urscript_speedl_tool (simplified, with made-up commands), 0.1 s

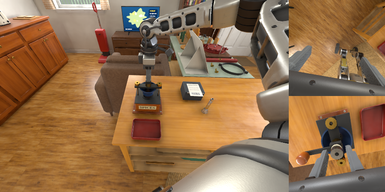R 20 324 453, 0 100 0, -5 0 -100, 40. L -426 124 127, 0 100 0, 89 0 45, 110. Base. Head -27 46. Camera 550, 0 72 70, 100 0 0

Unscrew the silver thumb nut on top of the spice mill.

right: speedl(in_tool([0.001, 0.000, -0.005, 0.00, 0.00, 0.00]), a=5)
right: rq_move(223)
left: speedl(in_tool([0.000, 0.000, 0.000, 0.00, 0.00, 0.00]), a=5)
left: rq_move(0)
set_base([0.000, 0.000, 0.00])
set_head([0.00, 0.00])
